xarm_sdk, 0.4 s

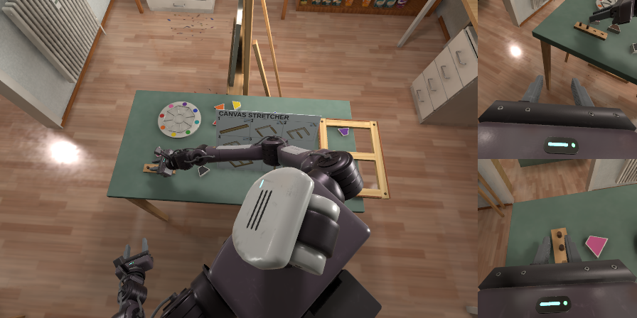R 646 95 69, 63 51 -59, 63 -78 0, 26. L 396 326 118, 74 -27 -61, -34 -94 0, 52. Base. Camera 85 92 1089, 30 -27 -92, -67 -74 0
right.set_servo_cartesian([646.2, 94.8, 68.6, 179.8, -53.8, 39.2])
right.set_gripper_position(201)
left.set_servo_cartesian([395.6, 325.9, 118.0, -179.9, -52.1, -20.1])
left.set_gripper_position(403)
base.move(0.0, 0.0, 0.0)

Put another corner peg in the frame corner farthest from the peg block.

right.set_servo_cartesian([646.0, 92.5, 68.5, 179.8, -53.7, 39.2])
left.set_servo_cartesian([395.7, 326.0, 118.0, -179.8, -52.1, -20.2])
base.move(0.0, 0.1, 0.0)
